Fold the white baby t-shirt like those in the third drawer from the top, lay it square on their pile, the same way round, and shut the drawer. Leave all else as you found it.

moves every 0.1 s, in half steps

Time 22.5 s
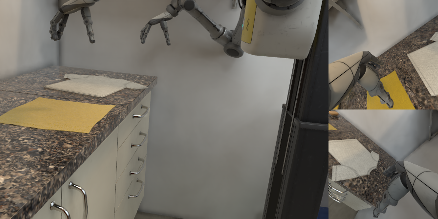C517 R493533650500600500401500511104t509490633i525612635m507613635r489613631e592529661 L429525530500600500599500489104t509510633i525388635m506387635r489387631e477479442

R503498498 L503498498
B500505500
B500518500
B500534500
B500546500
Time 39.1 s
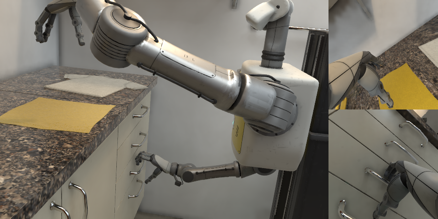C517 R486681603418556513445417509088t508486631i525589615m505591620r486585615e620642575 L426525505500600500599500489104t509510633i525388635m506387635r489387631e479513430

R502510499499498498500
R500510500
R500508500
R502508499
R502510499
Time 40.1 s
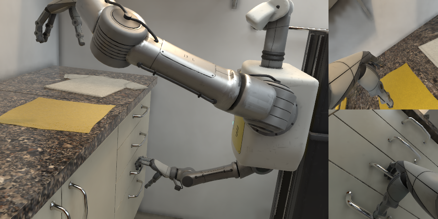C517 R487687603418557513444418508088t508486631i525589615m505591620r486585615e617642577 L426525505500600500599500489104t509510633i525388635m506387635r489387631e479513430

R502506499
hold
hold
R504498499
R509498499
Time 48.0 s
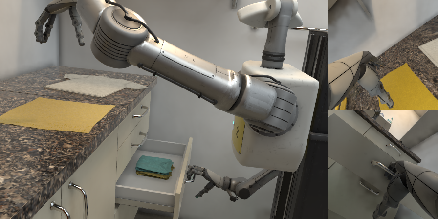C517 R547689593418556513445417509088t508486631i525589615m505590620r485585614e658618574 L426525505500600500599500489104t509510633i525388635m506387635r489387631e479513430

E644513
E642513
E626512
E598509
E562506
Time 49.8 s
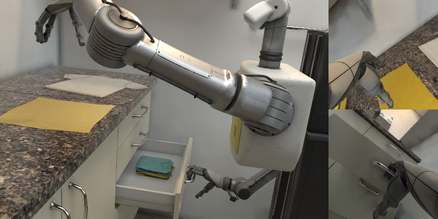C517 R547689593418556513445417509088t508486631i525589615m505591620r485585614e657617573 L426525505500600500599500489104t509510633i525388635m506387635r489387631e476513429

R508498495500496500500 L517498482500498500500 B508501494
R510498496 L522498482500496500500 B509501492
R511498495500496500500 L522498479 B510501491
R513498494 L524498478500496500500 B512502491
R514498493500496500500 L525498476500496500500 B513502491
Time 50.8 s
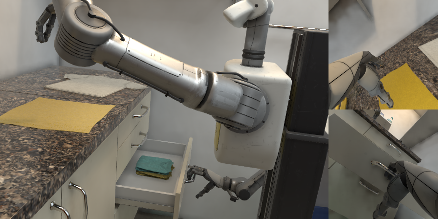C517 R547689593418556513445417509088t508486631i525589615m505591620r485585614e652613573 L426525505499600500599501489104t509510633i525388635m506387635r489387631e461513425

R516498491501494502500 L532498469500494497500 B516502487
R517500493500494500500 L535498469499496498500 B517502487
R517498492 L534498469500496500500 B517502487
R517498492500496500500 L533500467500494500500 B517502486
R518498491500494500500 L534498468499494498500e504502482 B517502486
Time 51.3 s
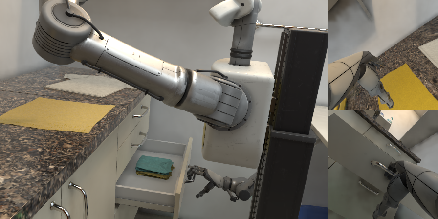C517 R548689593418556513445417509088t508486631i525589615m505591620r485585614e648611572 L427525505500600501599500489104t509510633i525388635m506387635r489387631e450513425

R518500491500494500500 L535498470499496498500 B517502487
R516500492500494500500 L533498471499496498500 B517502488
R515498493500494500500 L533498467500494500500 B516502488
R515498493500496500500 L531498471500494500500e511488475 B516502488
R515500493500496500500 L530498471e515482474 B515502488
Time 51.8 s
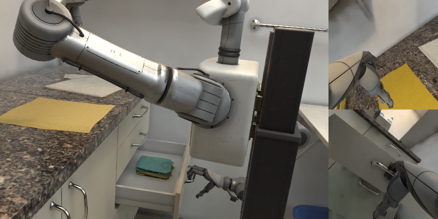C517 R548689593418556513445417509088t508486631i525589615m505591620r485585614e644609571 L427525505500600500599500489104t509510633i525388635m506387635r489387631e440512426

R515500492500496500500 L530498474499496498500e514482474 B514501488
R514500495500496500500 L528498475499496499500e513484478 B513501489
R514498495500496500500 L525496477500496500500e511488479 B513502490
R512498495500496500500 L523498478500496500500e512488481 B512502491
R510498493500496500500 L520500478e510490482 B511501492
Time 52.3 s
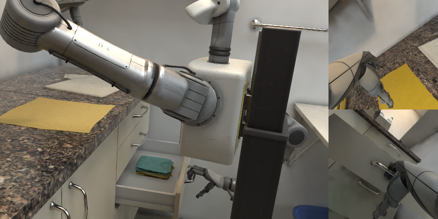C517 R548689593418556513445417509088t508486631i525589615m505591620r485585614e641607571 L426525506500600500599500489104t509510633i525388635m506387635r489387631e433508425

R511500495 L520498481499498499500e510488485 B510501493
R510500496500498500500 L517498486499498499500e507490487 B508501493
R507500496500498500500 L514498486500498500500e507492490 B507501494
R506498497500498500500 L513498487500498500500e506496492 B506501495
R506498497 L510498490500498500500e504496493 B505501497
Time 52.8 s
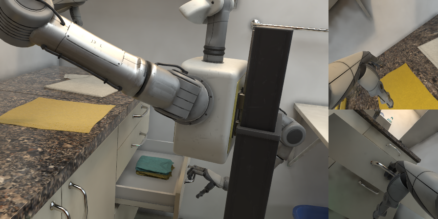C517 R548689593418556514445417510088t508486631i525589615m505591620r485585614e639606571 L426525506500600500599500488104t509510633i525388635m506387635r489387631e430506426

R504500499500498500500 L507498493 B503500498
hold
L504498499
R501498499
hold
hold
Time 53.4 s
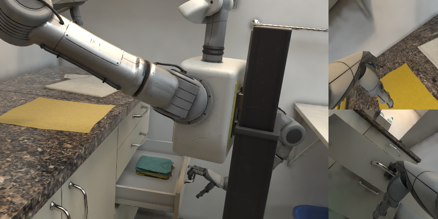C517 R548689593418556513445417509088t508486631i525589615m505591620r485585614e639606571 L427525506500600500599500488104t509510633i525388635m506387635r489387631e429505426

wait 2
L501500499
R501500499e493498501 Le497494497
Re487496501 Le496488496
R500500500e483494503 Le494484494
Re480494503 Le494484494
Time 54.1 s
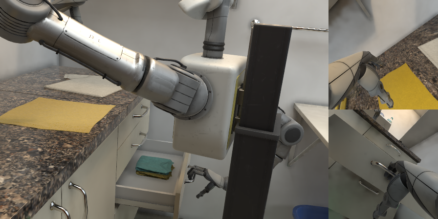C517 R548689593418556513445417509088t508486631i525589615m505591620r485585614e637605572 L426525506500600500599500489104t509510633i525388635m506387635r489387631e428503425

Re477492503 Le494482494
Re476492501 Le494480494
Re476490501 Le494480494
Re476490501 Le493480496
Re479492501 Le494484497
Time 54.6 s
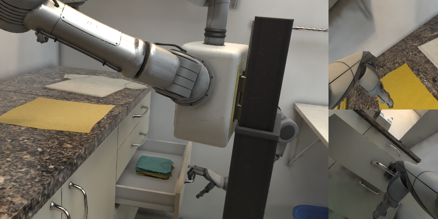C517 R548689593418556513445417509088t508486631i525589615m505591620r485585614e630603572 L426525506500600500599500488104t509510633i525388635m506387635r489387631e427498424

Re484492501 Le496486499
R500498500 L503496497
Re496496501 Le499494499
hold
L503498500
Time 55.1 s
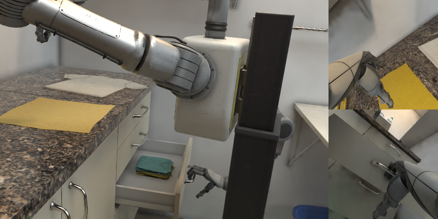C517 R548689593418556513445417509088t508486631i525589615m505591620r485585614e627602572 L427525506500600500599500489104t509510633i525388635m506387635r489387631e426496423

hold
hold
hold
R504498499
R507498499
R508498497
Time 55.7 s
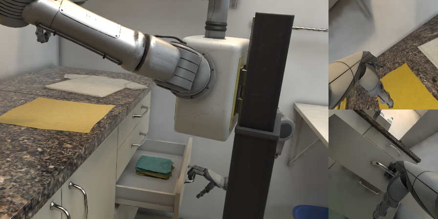C517 R549689593418556513445417509088t508486631i525589615m505591620r485585614e628602572 L427525506500600500599500488104t509510633i525388635m506387635r489387631e426496423

R511498497
R513500499
R513500499
R514498497
R517498497
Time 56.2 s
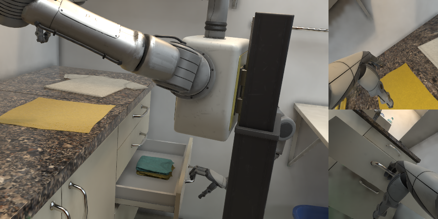C517 R551689593419557513444418509088t508486631i525589615m505591620r485587615e628601572 L426525506500600500599500489104t509510633i525388635m506387635r489387631e426496423

R517498497
R516498496
R514498497
R514498497
R514498497r501498499
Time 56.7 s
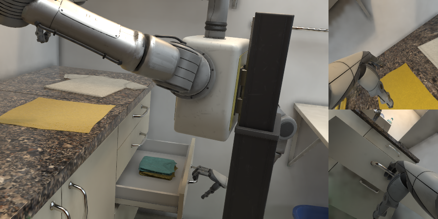C517 R554689592419557513444418509088t508486631i525589615m505591620r485586615e629600572 L427525506500600500599500488104t509510633i525388635m506387635r489387631e426496423

R517498497
R517500497
R516500496
R514498497
R514498497
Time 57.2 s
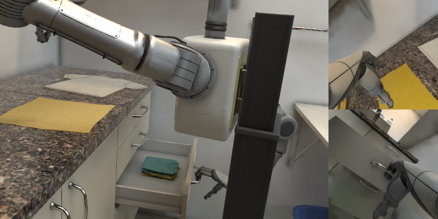C517 R557689592419557513444418509088t508486631i525589615m505591620r486586614e630600572 L427525506500600500599500488104t509510633i525388635m506387635r489387631e426496423

R516498496
R516500496
R516500496
R516498496
R516498496r500498500
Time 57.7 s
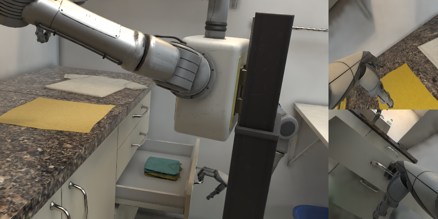C517 R560689591419557513444418509088t508486631i525589615m505591620r486586614e630599571 L427525506500600500599500488104t509510633i525388635m506387635r489387631e426496423

R516498496
R516500496
R516500496
R516500496
R516498496
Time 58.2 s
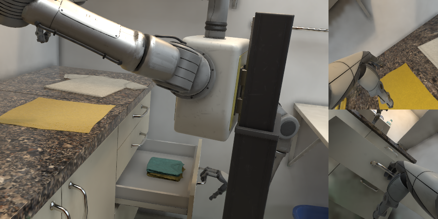C517 R563689591419557513444418509088t508486631i525589615m505591620r486586615e631599571 L427525506500600500599500488104t509510633i525388635m506387635r489387631e426496423

R516498496
R516500496
R514500497
R514498497i501500500
R516498496
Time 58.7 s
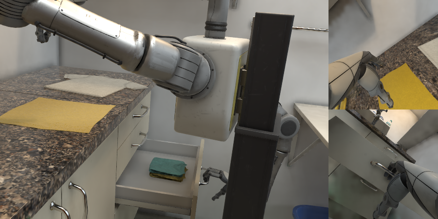C517 R566689590419557513444418509088t508486631i525589615m505591620r486586615e631599571 L427525506500600500599500488104t509510633i525388635m506387635r489387631e426496423

R516500496
R516500496
R514500497
R514498497501500501500
R514498497
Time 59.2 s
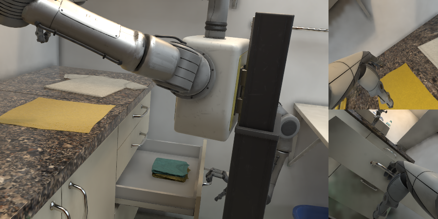C517 R570689590419557513444418509088t508486631i525590615m505591620r486586615e631598570 L427525506500600500599500488104t509510633i525388635m506387635r489387631e426496423

R516500496
R516500496
R516498496
R514498497
R514500497
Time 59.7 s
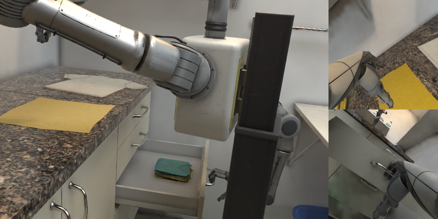C517 R573689589419557513444418509088t508486631i525590615m505591620r486586615e631598570 L427525506500600500599500488104t509510633i525388635m506387635r489387631e426496423

R516500496
R516498496
R514498497
R511500497
R510500496
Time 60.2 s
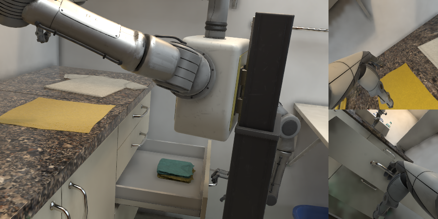C517 R576689589419557513444418508088t508486631i526590615m505591620r486586615e631598570 L427525506500600500599500488104t509510633i525388635m506387635r489387631e426496423

hold
hold
hold
R501496499
R500492500
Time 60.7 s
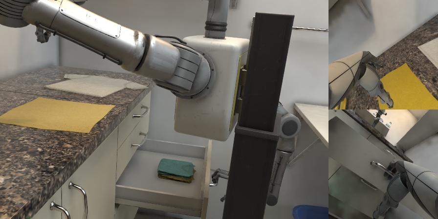C517 R576688589419557513444418509088t508486631i526589615m505591620r486585615e632598570 L427525506500600500599500488104t509510633i525388635m506387635r489387631e426496423

R499486499500500503500
R499478499i499499500
R499470499500502503500
R500466500
R503466500
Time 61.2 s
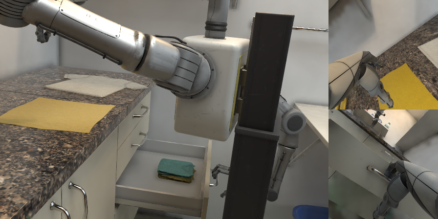C517 R575682589418556513445417509088t508486631i525589615m505591620r486585614e636593569 L427525506500600500599500488104t509510633i525388635m506387635r489387631e426496423

R501468499
R503470500500500497500
R506470500500500494500
R514472497499500493500
R520474494499500493500
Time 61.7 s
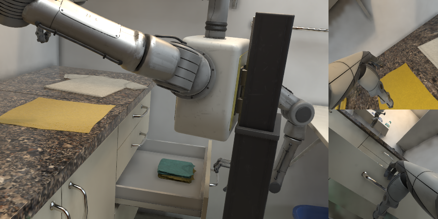C517 R578675588421560513441420510088t508486631i525589615m505591620r486584614e642584569 L427525506500600500599500488104t509510633i525388635m506387635r489387631e426496423

R523478497499500493500
R521482499499500493500
R517488497
R511492497500500497500
hold
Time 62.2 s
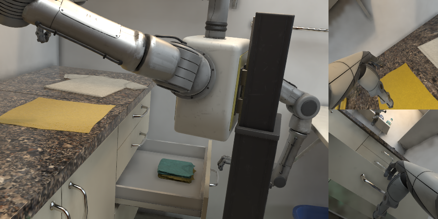C517 R582671588424564512437423510088t508486631i525589615m505591620r486584614e646576569 L427525506500600500599500488104t509510633i525388635m506387635r489387631e426496423

R503498500
hold
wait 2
R499498499 L501500499
R499494499e499492507 Le499498499
R501488499e499488507
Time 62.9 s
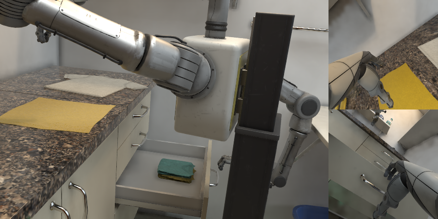C517 R582671588424564512437423510088t508486631i525589615m505591620r486584614e646576569 L427525506500600500599500489104t509510633i525388635m506387635r489387631e426496423

R503484500e500484503 Le497492497
R500480500e500482500 Le497490497
R500476500e500476500 Le497488497
R500472500e500472500 Le494486497
R500470500e500470500 L500502497e494486497
